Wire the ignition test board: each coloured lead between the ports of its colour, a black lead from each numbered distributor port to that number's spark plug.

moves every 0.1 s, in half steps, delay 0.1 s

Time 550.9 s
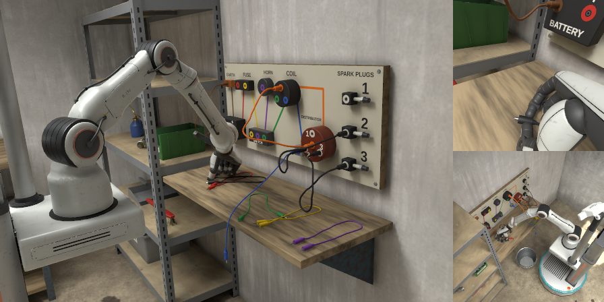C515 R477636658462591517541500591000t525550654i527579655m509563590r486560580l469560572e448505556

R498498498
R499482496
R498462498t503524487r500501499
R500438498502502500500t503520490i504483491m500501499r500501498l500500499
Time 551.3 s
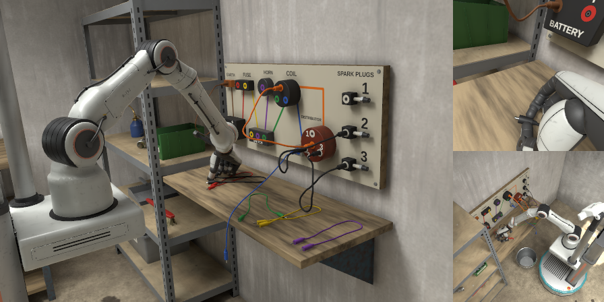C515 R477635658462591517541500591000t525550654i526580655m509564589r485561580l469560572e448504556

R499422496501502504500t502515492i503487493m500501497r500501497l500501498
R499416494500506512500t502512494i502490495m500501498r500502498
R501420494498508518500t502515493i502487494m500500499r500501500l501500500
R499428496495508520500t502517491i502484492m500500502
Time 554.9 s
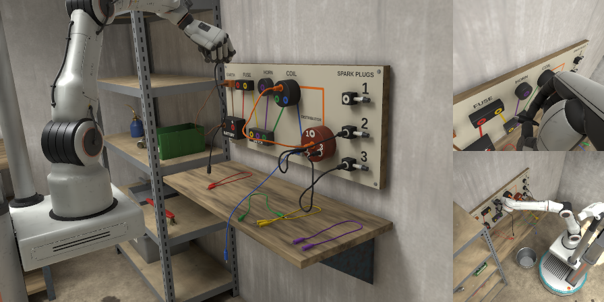C515 R493518647519587546589505455000t525550654i526580656m509564589r485562579l468560572e413470530

R543520449506520489500
R551538434503512494500t503522488i504481489r500500499
R548550426500506498500t502517491i503485492m500501498r500500498l501500499
R529562419500506502500m500501499
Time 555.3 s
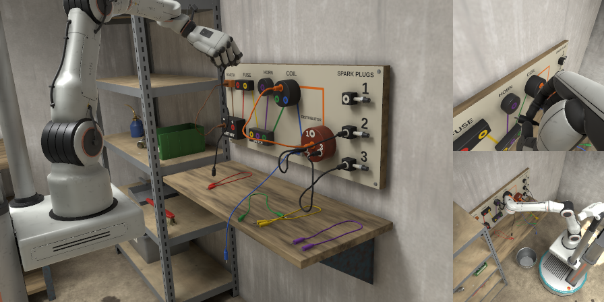C515 R503522637533582546581500441000t525550654i526580656m509564589r485562579l468560572e413468526

R505566416499508504500t503520490i504483491r500500499l501500500
R479564414499510504500t503522488i504480488m500500501
R459558418499510506500t503525486i501478486r500500501
R449556414499510506500t505525486
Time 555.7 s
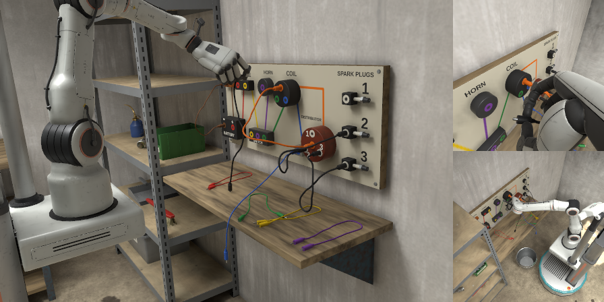C515 R506536620534582545578502437000t524551654i535578656m509565588r485562578l468560571e410465516

R449554414497510506500
R453550411497512508500
R458544408499512508500
R465536400499512508500
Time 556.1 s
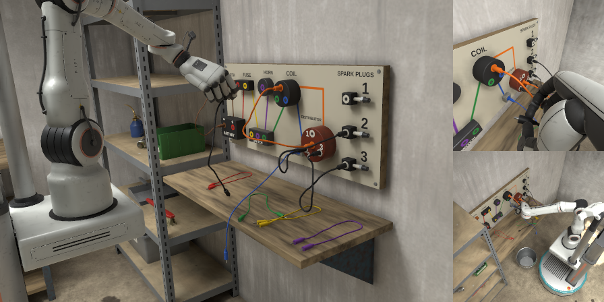C515 R495548602534584543573505432000t524551654i528580656m509565588r486561579l468560572e404463504

R472530395499510508500
R484528395499510508500
R495530390497512508500
R514528395497512506500
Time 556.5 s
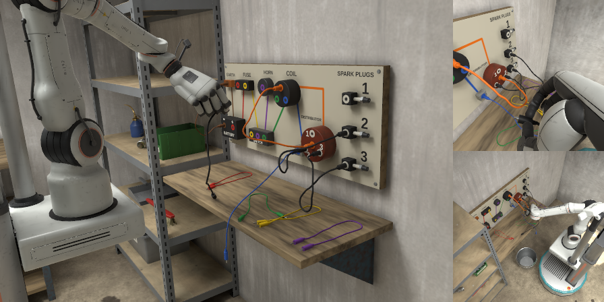C515 R490555580533585541567509427000t524551654i528580656m509565588r486561579l468560572e396463489

R536528400499512506500
R553530406499512508500
R566528416497512506500
R581528438497512506500
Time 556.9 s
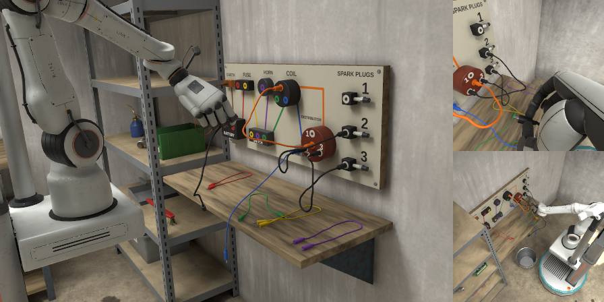C515 R498563557532587539560513421000t524551654i528580656m509565588r486561579l468560572e390464486

R596528462499514506500
R602528491499514504500
R603528512498512502500t506525486i503479487
R601532530497512504500
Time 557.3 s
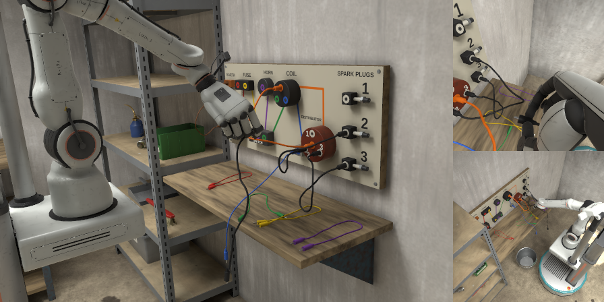C515 R516568551531588536553516417000t524551654i528580656m509565588r486561579l468560572e400462496

R597534543499512504500
R588530548500510502500
R578524547500508502500
R563516539500506500500
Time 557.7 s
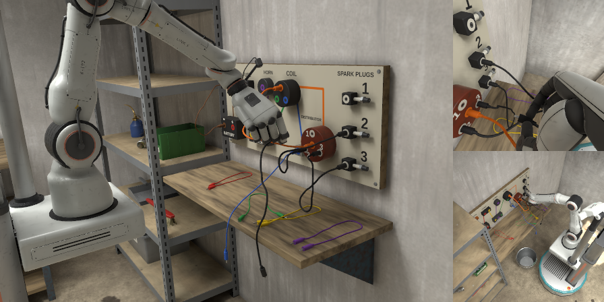C515 R536575559530589533545517413000t526551654i526580656m509565588r486561579l468560572e422466511

R550510531
R530504518
R511500506502500498500
Rt504524487i504480488
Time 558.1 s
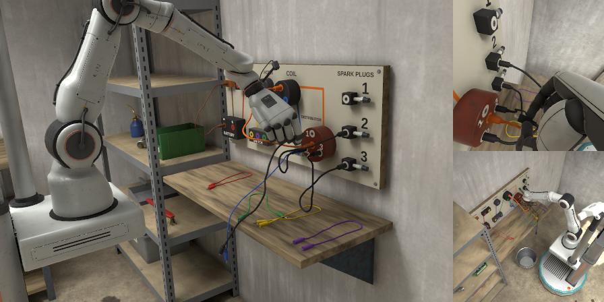C515 R547578566530590532543517411000t526551654i526580656m509565588r486561579l468560572e432471518

Rt503520490i503484491m500500499r500501499
Rt503516492i502488494m500501498r500501497l500501498
Rt503511495i502492496
Rt502511495m500500499r500500499l501500500
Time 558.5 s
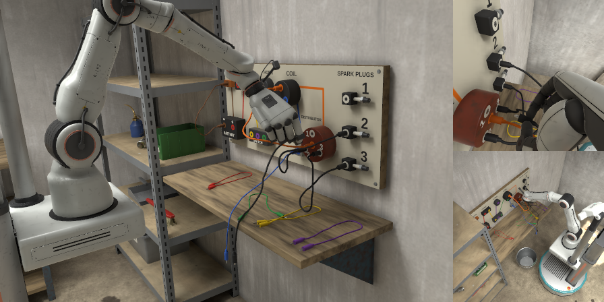C515 R547578566531589532543517411001t526550654i526580656m509565588r486562579l468560571e432471518

Rm500499501r500500501
hold
hold
hold
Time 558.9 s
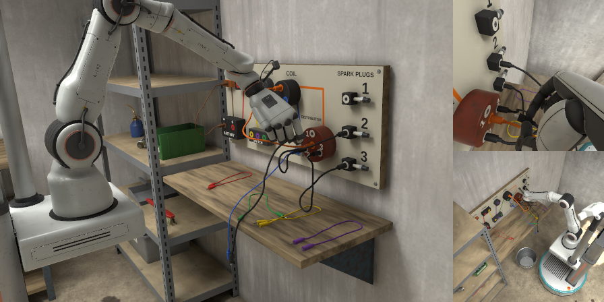C515 R547578566531589532543517411001t527550654i526581657m509565587r486562578l469560571e432471518

hold
hold
hold
hold
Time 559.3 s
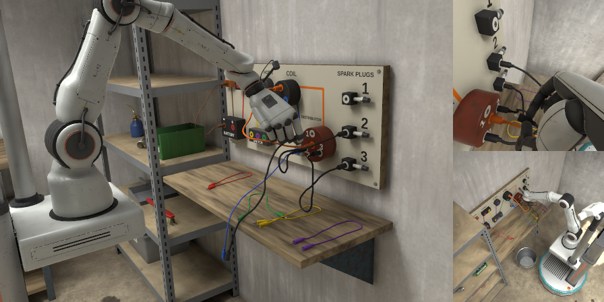C515 R547578566531589532543517411001t527550654i526581657m509564588r486562578l469560571e432471518

hold
hold
hold
hold
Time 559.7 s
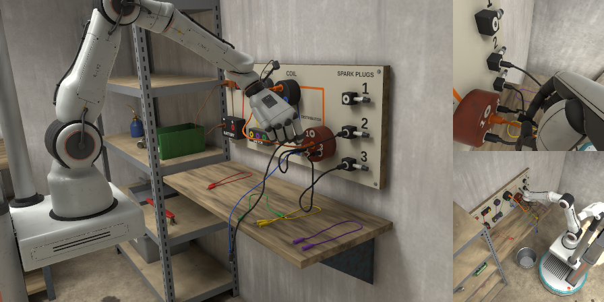C515 R547578566531589532543517411001t527550654i526581657m509564588r486562578l469560571e432471518

hold
hold
Rt501510496i501490495m500500501r500499501l501499501
hold
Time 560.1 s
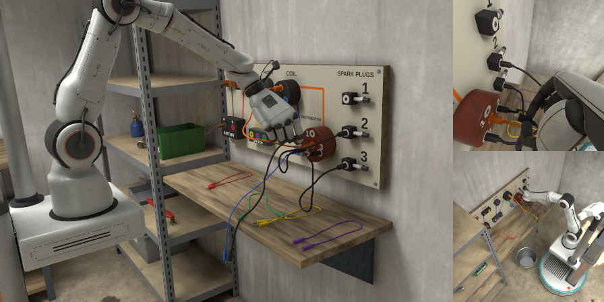C515 R547578566531589532543517411001t527550654i526581657m509564588r486562578l469560571e432471518

hold
hold
hold
hold
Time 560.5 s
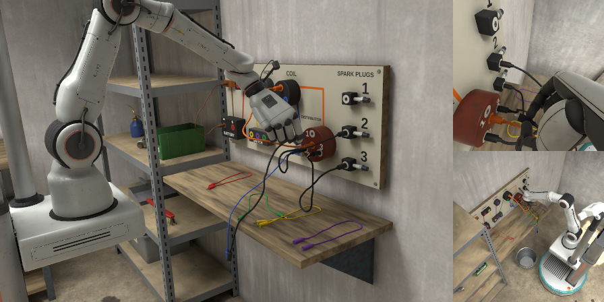C515 R547578566531589532543517411001t527550654i526581657m509565589r486561580l469559572e432471518

hold
hold
hold
hold
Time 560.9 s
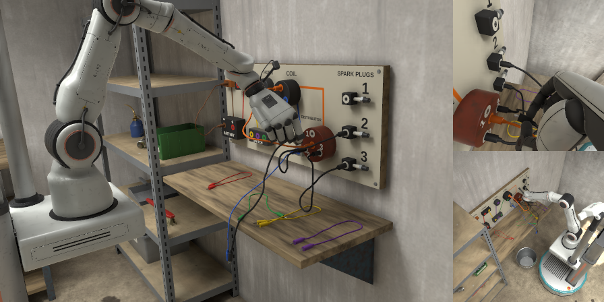C515 R547578566531589532543517411001t527550654i526581657m509565589r486561580l469559572e432471518

hold
hold
hold
hold
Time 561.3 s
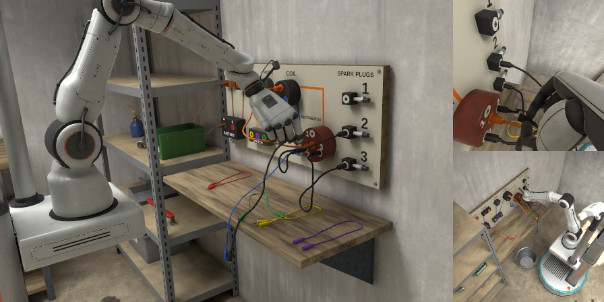C515 R547578566531589532543517411001t527550654i526581657m509565589r486561580l469559572e432471518

Rt500510496
hold
hold
hold
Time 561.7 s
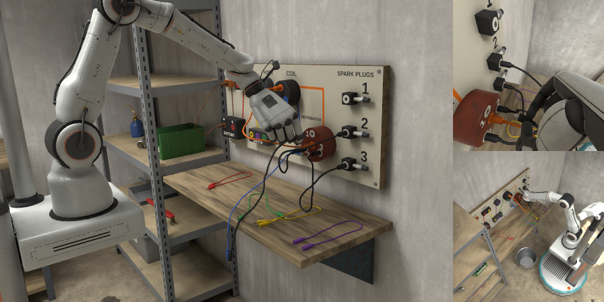C515 R547578566531589532543517411001t526550654i526581657m509565589r486561580l469559572e432471518

hold
hold
hold
hold
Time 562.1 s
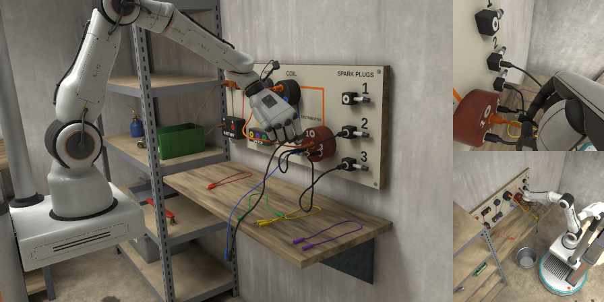C515 R547578566531589532543517411001t526550654i526581657m509565589r486561580l469559572e432471518

Ri502489494
hold
hold
hold
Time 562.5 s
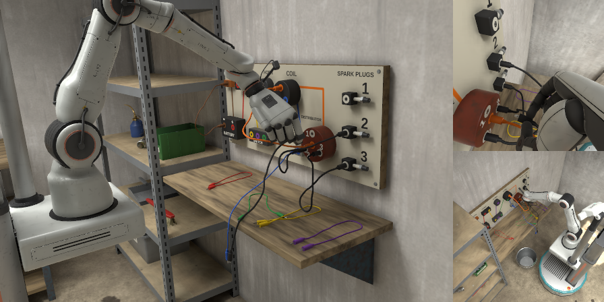C515 R547578566531589532543517411001t526550654i526581657m509565589r486561580l469559572e432471518

hold
hold
hold
hold
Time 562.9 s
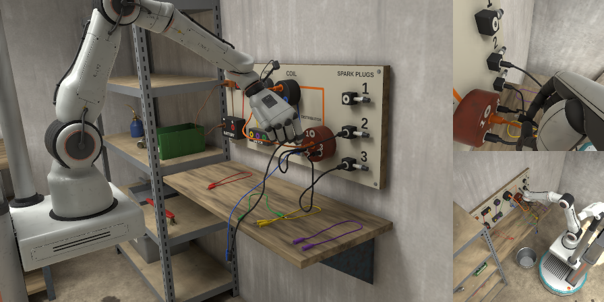C515 R547578566531589532543517411001t526550654i526581657m509565589r486561580l469559572e432471518

hold
hold
hold
hold
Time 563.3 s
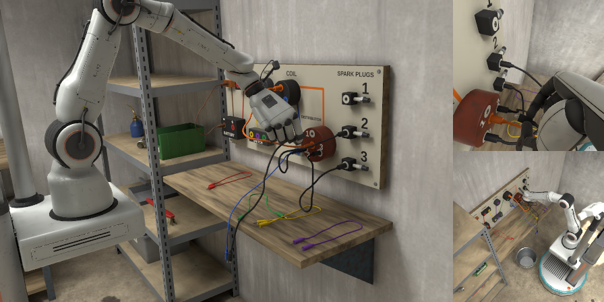C515 R547578566531589532543517411001t526550654i526581657m509565589r486561580l469559572e432471518

hold
hold
hold
Rt499510496
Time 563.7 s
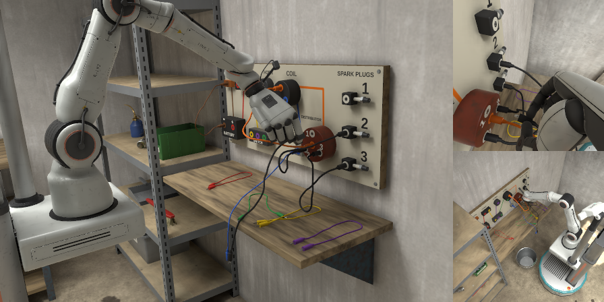C515 R547578566531589532543517411001t526550654i526581657m509565589r486561580l469559572e432471518

hold
hold
hold
hold
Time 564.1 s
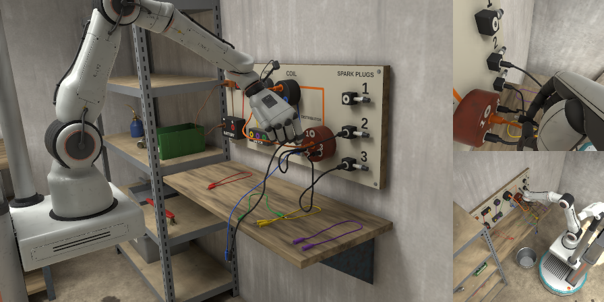C515 R547578566531589532543517411001t524550654i526581657m509565589r486561580l469559572e432471518

hold
hold
hold
hold
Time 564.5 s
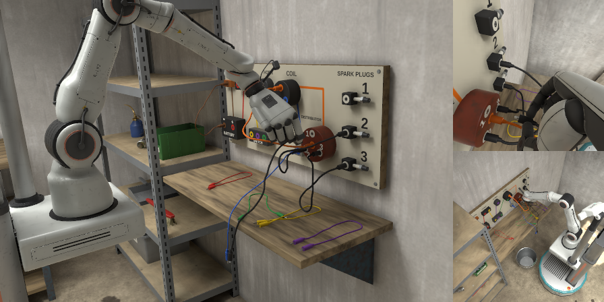C515 R547578566531589532543517411001t524550654i526581657m509565589r486561580l469559572e432471518

hold
hold
hold
hold
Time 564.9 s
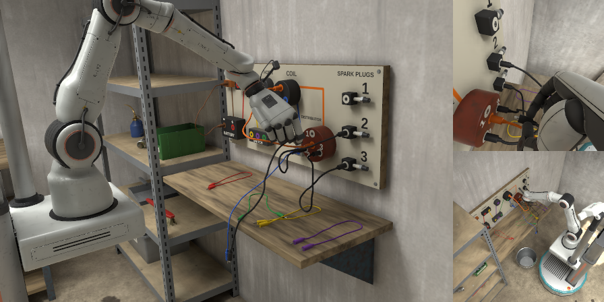C515 R547578566531589532543517411001t524550654i526581657m509565589r486561580l469559572e432471518

R517500508497492504500
R534498519497486508500
R541498522495484509500
R538498519495484509500t502512494i503486492
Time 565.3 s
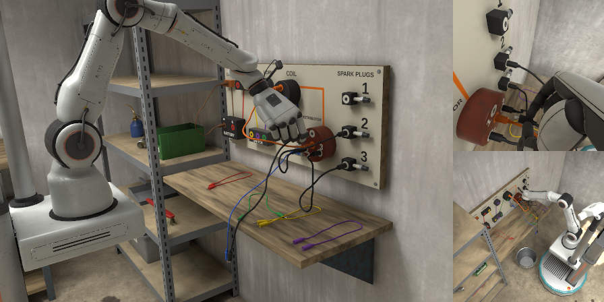C515 R550578569527591532547517413001t524550654i526581657m509565589r486561580l469559572e435473520

R528498514497488506500t502512495i503487493r499501499l500501500
R517498508499492504500t502510496i502489494
R506498501t502512495i502487493
R500498498t502510496i502489494
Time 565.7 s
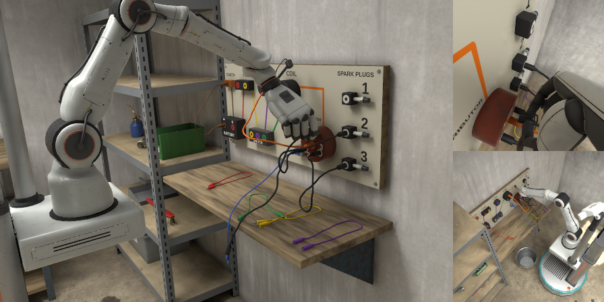C515 R556578573519593532554517417001t525550654i527581656m509565589r485562579l468560572e441476523

Ri502489494
hold
hold
hold
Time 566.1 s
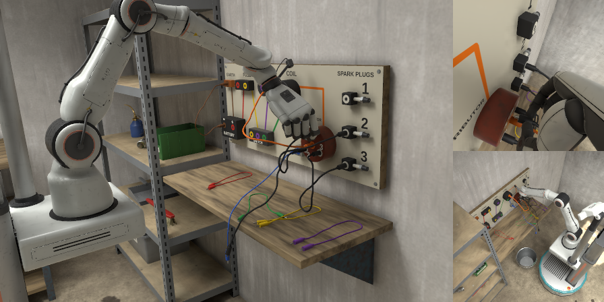C515 R557577573519593532554518418001t525550654i526581656m509565589r485562579l468560572e441477523

hold
hold
hold
hold
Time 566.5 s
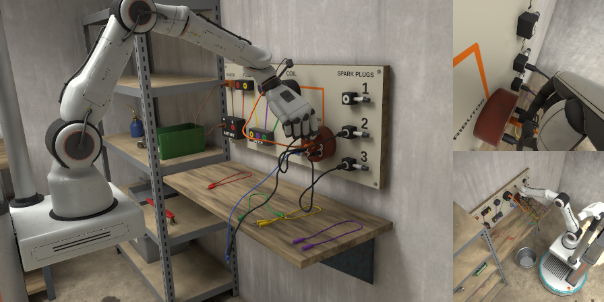C515 R557577573519593532554518418001t525550654i526581656m509565589r485562579l468560572e441476523

R501500496500506498500
R501500496500512498500
R500500498500512500500
R500498498500508500500
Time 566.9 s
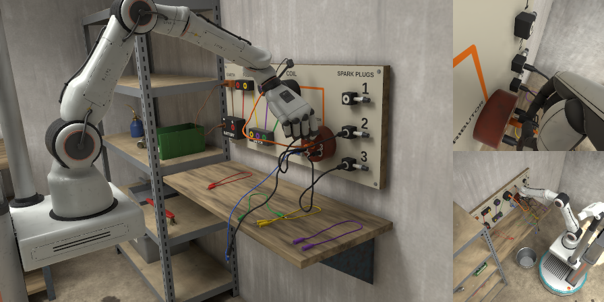C515 R557578573521593531550517415001t525550654i526581656m509565589r485562579l468560572e442477523

hold
hold
hold
hold
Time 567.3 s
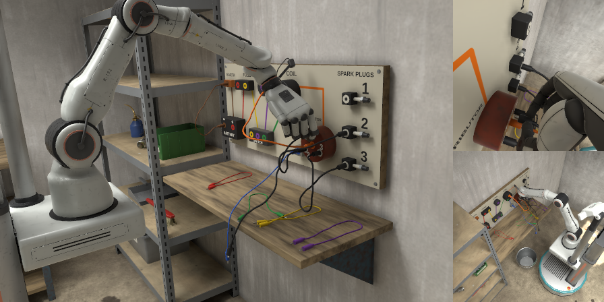C515 R557577573522593530547517414001t525550654i526581656m509565589r485562579l468560572e442477524

R499502496
hold
hold
hold
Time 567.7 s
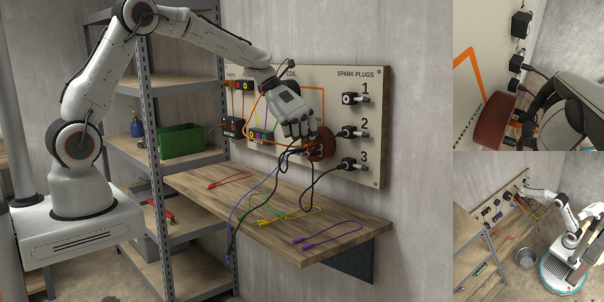C515 R557578573522593530547517414001t525550654i526581656m509565589r485562579l468560572e442477524

hold
hold
hold
hold
R502498500
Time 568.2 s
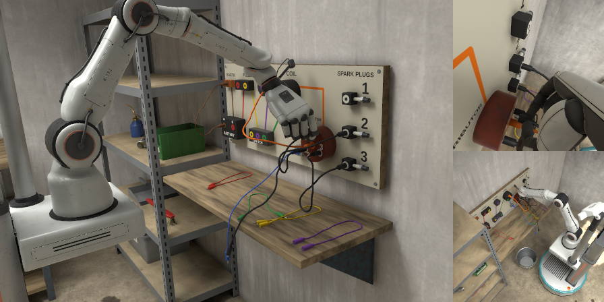C515 R557578573522593530547517414001t525550654i526581656m509565589r485562579l468560572e442477524

R505496505
R505496505
R504496501
R504498499
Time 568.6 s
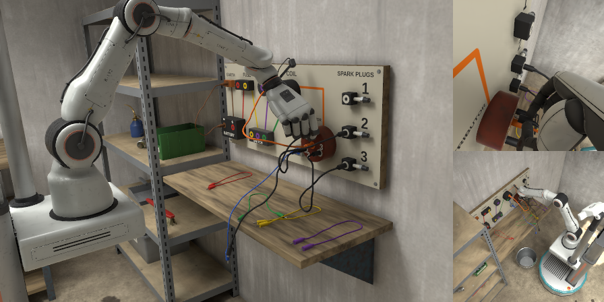C515 R558577574522593530547517414001t525550654i526581656m509565589r485562579l468560572e443478525

R504498499
R504498501
R504498501t502511495i503488493
R506500501t502514494i503485492
